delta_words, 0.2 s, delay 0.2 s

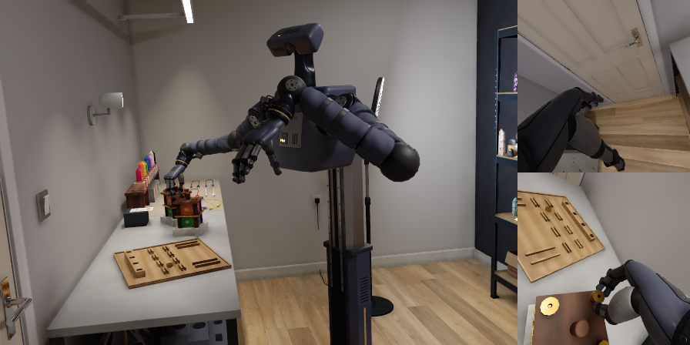R -406 430 2198, 2 100 -4, -66 -1 -76, 16, tips 15 31 124, 24 64 126, 6 61 125, -10 43 56, -22 41 51. L -14 189 1163, 0 100 0, 84 0 54, 96, tips 15 12 123, 21 -106 124, 4 -106 125, -13 -107 122, -28 -104 102. Base. Camera 625, -1 16 99, 100 6 0

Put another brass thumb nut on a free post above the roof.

R right 1 down 11 away 1 tipaway 0 close 15t502511497i499492498m500498499r500500500l500500500 L right 0 B500500500
